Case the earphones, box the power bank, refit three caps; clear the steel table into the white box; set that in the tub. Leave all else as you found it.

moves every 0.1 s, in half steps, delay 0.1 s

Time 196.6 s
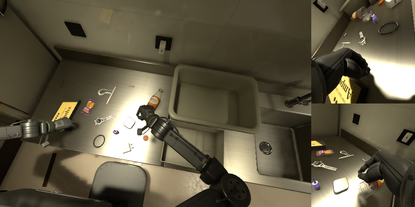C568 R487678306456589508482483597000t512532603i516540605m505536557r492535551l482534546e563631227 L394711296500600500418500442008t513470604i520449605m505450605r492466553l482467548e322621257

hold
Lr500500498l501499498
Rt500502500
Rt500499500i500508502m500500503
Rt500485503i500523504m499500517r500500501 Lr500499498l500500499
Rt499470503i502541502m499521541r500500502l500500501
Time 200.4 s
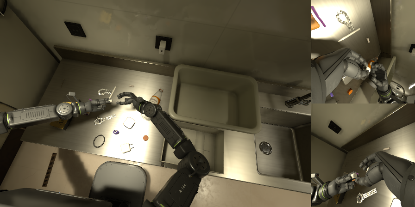C568 R462680327402518491498539592029t513519604i520560605m505560605r492534556l482533550e543651245 L448682326598483508489415448008t513470604i520449606m505450605r492464548l482465543e344639275

hold
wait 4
R498500499
hold
hold
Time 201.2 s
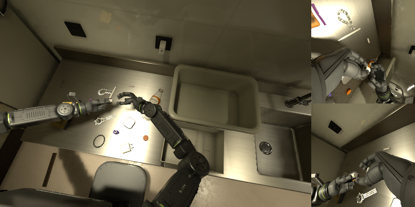C568 R462680327402518491498538592029t513519604i520560605m505560605r492534556l482533550e543651245 L448682326598483509490415449008t513470604i520449606m505450605r492464548l482465543e344639275

hold
R483500496
R469504496
R462504496
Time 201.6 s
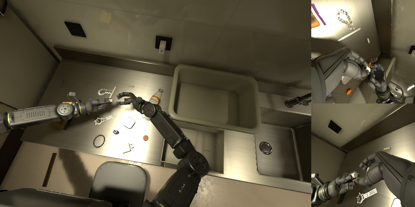C568 R460680327402518491498539592029t513519604i520560605m505560605r492534556l482533550e542651246 L448682326598483509490415449008t513470604i520449606m505450605r492464548l482465543e344639275

R464504496
R470504495
R474502495
R482502495
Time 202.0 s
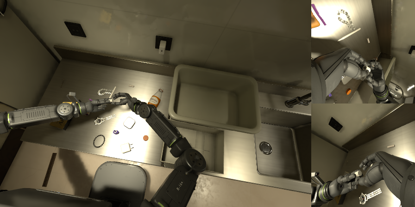C568 R455681327402518491498539592029t513519604i520560605m505560605r492534556l482533550e540651248 L448682326598483509490415449008t513470604i520449606m505450605r492464548l482465543e344639275

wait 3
R499498497
hold
Rt500503500i500498500m500498500
Rt500505500i500495500m500496500
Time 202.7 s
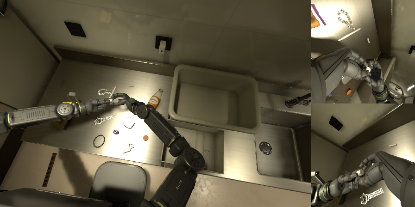C568 R453681326402518491498538592029t513519604i520560605m505560605r492534556l482533550e539651249 L448682326598483509490415449008t513470604i520449606m505450605r492464548l482465543e344639275

Rm500496500
Rt500504500i500495500m500496500
Rt500504500i500495500m500496500
Ri500495500m500495500
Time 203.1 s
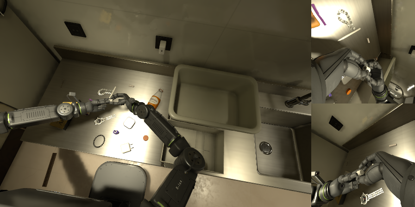C568 R453681326402518491498538592020t513523604i520555605m505557605r492534556l482533550e539651249 L448682326598483509490415449008t513470604i520450606m505451605r492464548l482465543e344639275

Rt500504500i500495500m500495500
Rt500504500i500495500m500494500
Rt500502500i500495500m500494499
Rt500499500i500494500m500493499
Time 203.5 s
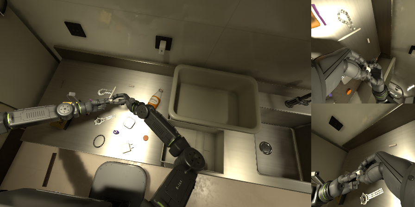C568 R453681327402518491498538592013t512526605i520549606m505554606r492534556l482533550e539651249 L448682326598483509490415449007t513471605i520451605m505451605r492464548l482465543e344639275

Ri499500500m500492499
hold
Rm500492498
Rm500491498
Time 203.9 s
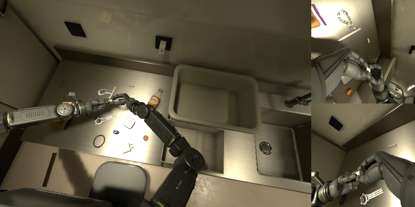C568 R453681327402518491499538592012t512524605i520548606m505551607r492534556l482533550e539651249 L448682326598483509490415449007t512472605i519452605m505451605r492464548l482465543e344639275

Rt501505499i500497499m500494497
Rt501510497i500494498m499493496r500500498l500500499
Rt501513497i499493498m499492496l501500498
Rt501510497i499494498m500496498r500500497
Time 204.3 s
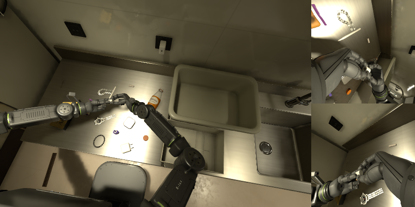C568 R453681327402518491499538592008t513526604i520547605m505547605r492534555l482533550e539651249 L448682326598483509490415449008t512472605i520451605m505452605r492464548l482465543e344639275

Rl501500498 Lm500501500
Rt501510497i498493497r500500498l500500498
Rr500500498l500500498
Rr500500498l500500498
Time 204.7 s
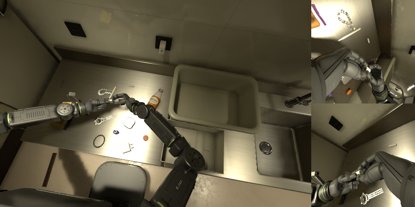C568 R453681326402518491498538592007t513527604i520547605m506547605r492534552l483533547e539651249 L448682326598483509490415449008t512472605i520451605m505452605r492464548l482465543e344639275

Rr500500498
Rt500510497r500500498l500501498 Lt501493498i500502499
Lt500498500i500501500m500501500
Rr500501498l500501498 Lt500501500i500499500m500499500
R499498497 Lt500501500i500498500m500498500
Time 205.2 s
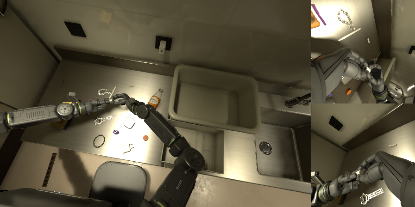C568 R453681327402518491498538592007t512527604i520547605m506547605r492533549l482534544e539651249 L448682326598483509490415449009t512473605i520451605m505452605r492464548l482465543e344639275

Lt500501499i500497500m500497500
Lt500502499i500496500m500496500
Rt501510497r500501499l500501499 Lt501505500i500493501m500493501r500500501l500500501
Lt501510500i500485501m500486501r500502503l500502502
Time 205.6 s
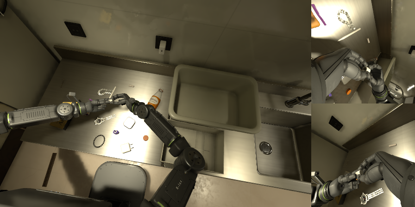C568 R453681326402518491498539592007t512527604i520547605m506547605r492534548l482534543e539651249 L448682326598483509490415449013t512475604i520449605m505450604r492464548l482465543e344639275

Lt501513500i500484500m500479501r500502505l501502503
Lt500510500i500490500r500501504l500501502
Rt503510497m499496499r499501499 Lt500505500m500494500r500500503l501501502
Lm500502500r500500503l500501502
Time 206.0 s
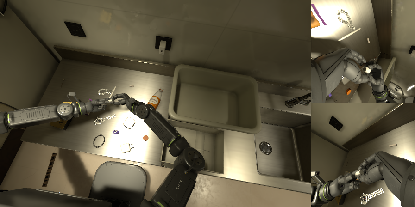C568 R453681326402518491498538592007t511527604i520547605m506547605r492535547l482535542e539651249 L448682326598483509490415449043t513487605i520433605m505430605r492466552l482467546e344639275

Lr500500502
Lr500500502
R501498498 L495500497l500500501
L472504496503502502500
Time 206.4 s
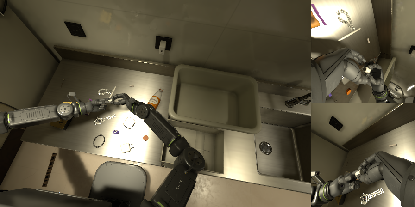C568 R453681326402518491498538592007t512527604i520547605m505547606r491536547l482535542e539651249 L448682326598483509490415449042t513488605i520433606m505433605r492466555l482468548e344639275

L446508491510504507500
L430518475527510518500l500500501
R501496498502500501500 L429526455547518531500
R509490497507494500500 L442532435560524540500l500499501
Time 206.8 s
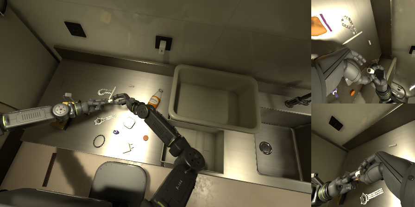C568 R453681327402518491498538592007t512527604i520547605m505547606r491536547l482535542e539651248 L440684324599488505493419442042t513488605i520433606m505433605r492466555l482468549e338639269

R519486493514484497500 L460538423567526544500
R522486486528468494500 L478540414568526545500e485462504
R517488478542452492500 L492544411568526545500
R510492471550442490500 L503546408570528546500
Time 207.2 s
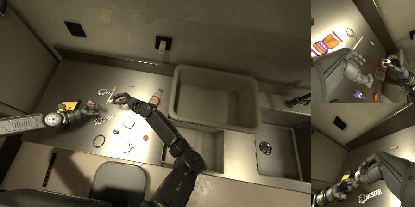C568 R456680325404521482489530595007t512527604i520547605m505547606r491536547l482535542e538654247 L434691311599513491500444417042t513488605i520433606m505433605r492466555l482467550e334634268

R504494464554436490500 L514548411569528548500
R501496462557434490500e472504524 L526552417569528548500
R498498460557434490500 L538554424567526547500
R495498461557434490500 L549554444554522538500
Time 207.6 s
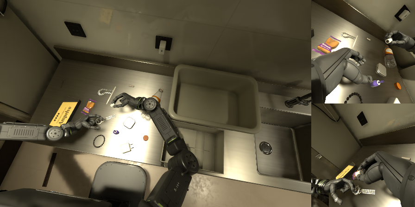C568 R457679319416535459457504590007t512527604i520547605m505547606r491536547l482535542e534656249 L436700297590543488497479402042t513488605i520433606m505433605r492466555l482467550e339634274

R495498461557434487500 L554548462539516528500
R493500460557434487500 L543534478522510517500
R493500460557434487500 L524518489512504508500
R492500458555434489500e486466539
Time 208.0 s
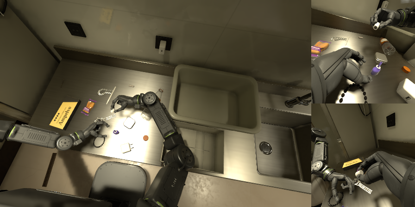C568 R456680313437555446428482567007t512527604i520547605m505547606r491536547l482535542e530654254 L443708292581558491490499401042t513488605i520433606m505433605r492466555l482467550e347639278

R493500457555434489500e500448543 L502500497502500501500
R493500457555434489500t501510497i499492497m500498499e507436543
R494500455557434487500e510430543
R494500455557436487500e510430540
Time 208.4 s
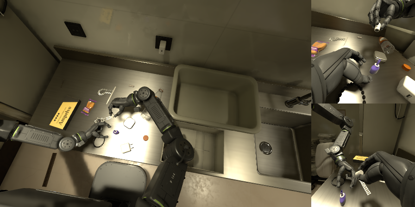C568 R456681306461576448408472529007t512527604i520547605m505547606r491536547l482535542e530646261 L444709291581559492490500401042t513488605i520433606m505433605r492466555l482467550e348639278

R494502455555436489500e507432536
R495502453555436489500e506436530
R493502452555434489500e501448524
R493504452554434488500e503444521
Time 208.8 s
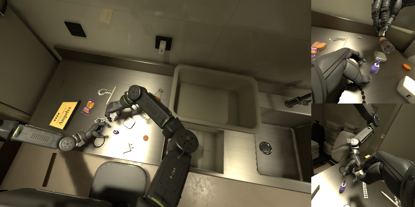C568 R455682300482592465404476486007t511527604i521546605m505547606r491536547l482535542e532635266 L444709291581559492490500401042t513488605i520433606m505433605r492466555l482467550e348639278

R493504452554436488500e498452521
R494504455551440488500e499460516
R496504459545448489500e501472510
R498502470530464494500e501482506
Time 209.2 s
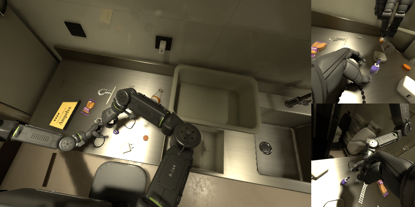C568 R455683293497599490415492449007t511527604i521546605m505547606r491536547l482535542e532629268 L444709291581559492490500401042t513488605i520433606m505433605r492466555l482467550e348639278

R499500483517480497500t503507498i498495498
Rr500500501l500500501
hold
hold
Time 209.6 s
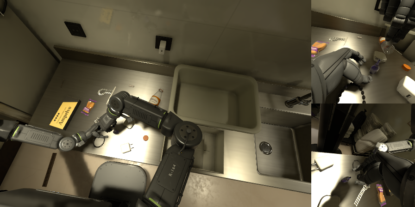C568 R455684291500600500421500438007t513527604i520547605m505547606r491536547l481535543e532627268 L444709291581559492490500401042t513488605i520433606m505433605r492466555l482467550e348639278

R499512497 L523502498500496500500
R499526497 L544508498500494500500
R501538498 L557516497500494500500
R501542498 L553520497e557526519
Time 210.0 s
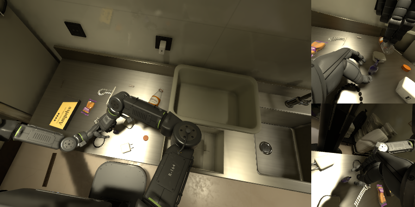C568 R454686291500600500421500438007t513527604i520547605m505547606r491536548l481535543e532629268 L448709291581558493492500400042t513488605i520433606m505433605r492466555l482467550e353642280

R501544498 L537516495e542518513
R499542497 L519510496
R498530499
hold
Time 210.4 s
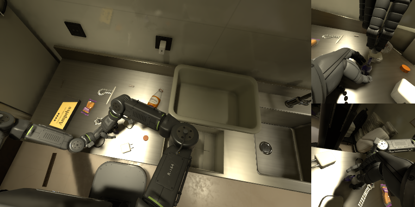C568 R455693291500600500421500438007t513527604i520547605m505547606r491536548l481535543e530633268 L454712291581559494493500400042t513488605i520433606m505433605r492466555l482467550e358644282

Rt500507498
R501500498
hold
hold
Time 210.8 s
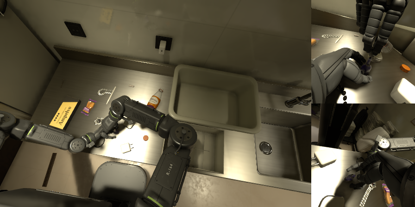C568 R454695291500600500421500438007t512527604i520547605m505547606r491536548l481535543e530633268 L454712291581559494493500400042t513488605i520433606m505433605r492466555l482467550e358644282

hold
Lt500497500i500503500m500503500
Lt500495500i500505500m500505500
Li500505500m500505500
Lt500495500i500506500m500505500
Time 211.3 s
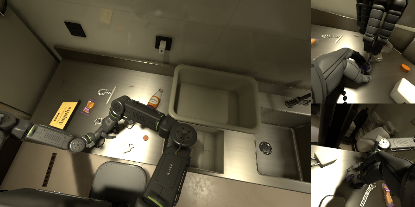C568 R454694291500600500421500438007t512527604i520547605m505547606r491536548l481535543e530633268 L454712291581559494493500400037t513486605i520436606m505436605r492466555l482467550e358644282

Lt500495500i500506500m500505500
Li500506500m500505500
Lt500495500i500506500m500505500
Lt500495500i500506500m500505500
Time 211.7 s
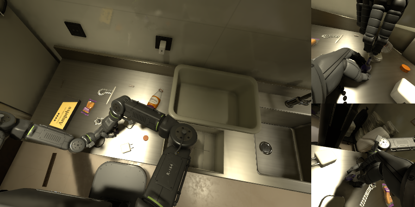C568 R454694291500600500421500438007t512527604i520547605m505547606r491536548l481535543e530633268 L454712291581559494493500400024t513480605i520444606m505443605r492466555l482467550e358644282

Lt500495500i500506500m500505500
Lt500495500i500507500m500505500
Lt500500499i500501499m500505500
Lt500496499i499504499m500501500
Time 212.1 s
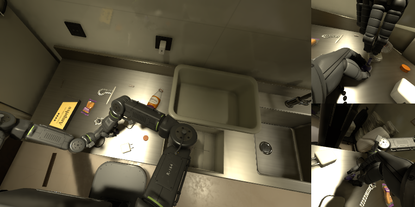C568 R454694291500600500421500438007t512527604i520547605m505547606r491536548l481535543e530633268 L454712291581559494493500400017t513477605i520448606m505447605r492466555l482467550e358644282

Lt501490497i499505498m500502498r500500499l501500499
Lt501486497i499507498m500502498r500500497l501500498
Lt501488497m500503498
Ll500500498
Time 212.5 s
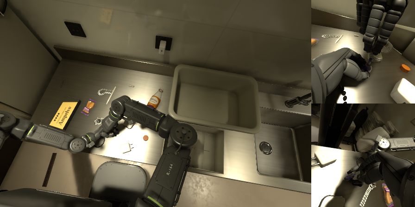C568 R454694291500600500421500438007t512527604i520547605m505547606r491536548l481535543e530633268 L454712291581559494493500400015t513476605i520449606m505448605r492466554l482467549e358644282

Lm500504498r500500498l500500498
Lr500500498
hold
Lm500504499r500500498l500499498
hold
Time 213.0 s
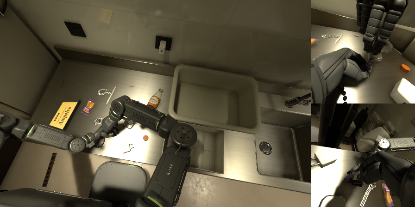C568 R454694291500600500421500438007t512527604i520547605m505547606r491536548l481535543e530633268 L454712291581559494493500400015t512476605i520449606m505448605r492466551l482467546e358644282

R499500497501500498500
R500502493505500496500 Lr500499498l500499498
R499506487509500494500
R499508487509500494500
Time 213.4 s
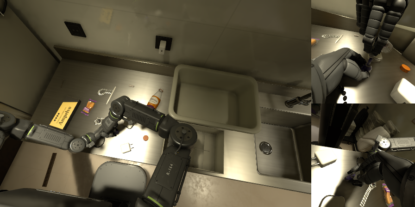C568 R454695291501600501421502438007t512527604i520547605m505547606r491536548l481535543e530633268 L454712291581559494493500400015t512476605i520449606m506448605r492466549l482465544e358644282

R499510490
R501512496 Lt502489497r499499499
R501512498
R501512498
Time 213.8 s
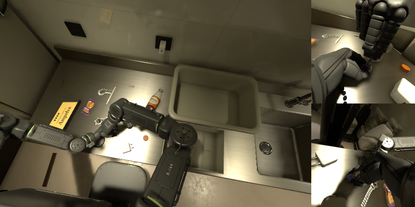C568 R454697290503600504421505438007t512527604i520546605m505547606r491536548l481535543e530633268 L454712291581559494493500400015t513476605i520449606m506448605r492465548l482465543e358644282

R501512498
R501514498t502509498
R500516500t502511497i499494498
R500514500m500497499
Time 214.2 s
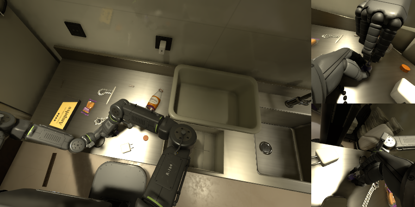C568 R455699290503600504421505438007t512527604i520546605m505547606r491536548l481535543e530634267 L454712291581559494493500400015t513476605i520448606m506448605r491465547l482465543e358644282

R499512497
Ri498493497m500496498r500500499
hold
hold
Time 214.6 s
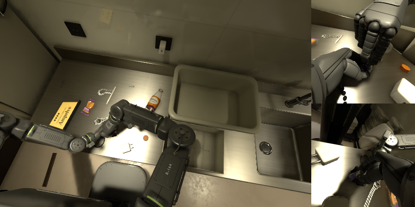C568 R454701290503600504421505438007t512527604i520546605m505547606r491536547l481535543e530635267 L454712291581559494493500400015t513476605i520449606m506448605r491465547l482465543e358644282

hold
R500500500502536501500
R500500500502572504500r500501500e545496472
R501500498504602505500t503511497
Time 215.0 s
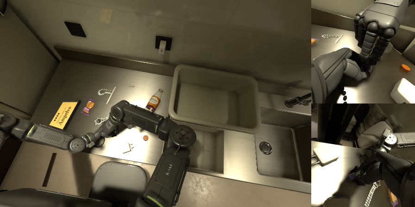C568 R454701290504600505413506451007t511527604i520546605m505547606r491536547l481535543e532635266 L453712291581559494493500400015t513476605i520449606m506448605r491465547l482465543e358644282

R501500498506612506500
R501498498504616508500
R499500497504616508500
R498500496504616508500
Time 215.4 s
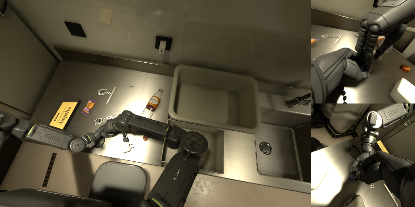C568 R455701290505600505400505504007t511527604i520546605m505547606r491536547l481535543e539634261 L454712291581559494493500400015t513476605i521449606m506448605r491465547l482465543e358644282

R499500497504618508500
R500498500506620509500
R501498503507622507500
R502498504507622507500 Lt504489497m499505498r500499499
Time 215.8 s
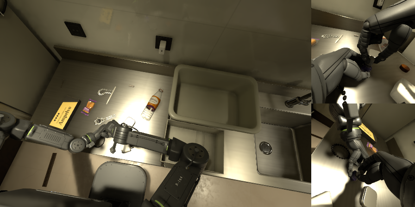C568 R454701290504600503422501563007t511527604i520546605m505547606r491536547l481535543e542644252 L454712291581559494493500400015t512476605i520449606m506448605r491465547l482465543e358644282

R501498503507618507500e442578479 L500498500500498500500
R497498498506598506500e452506540
R491496496504572505500e453404618
R497498498503554502500e440326662
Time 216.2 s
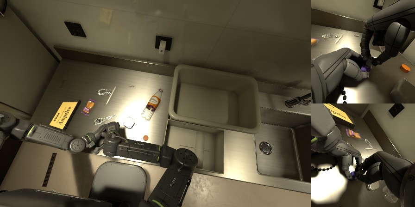C568 R454701290502600503471497596007t511527604i520546605m505547606r491536547l481535543e535656248 L454712291581559495493500400015t513477605i520450606m505448605r491464547l482465543e358644282

R508500503503544499500e418302657 L500500500
R517500504502544497500e403316625
R519500503501542496500e394352588
R515500503501532496500t505511497l500500499e420404552
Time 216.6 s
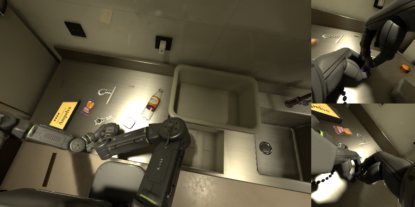C568 R453701290501600504496496600007t511527604i520546605m505548606r491536547l481535543e524629272 L454712291581559495494500400015t514477605i520450606m505449605r491464547l482465543e358644282

R511498502e452446526
Lt502488497m500503499
hold
hold
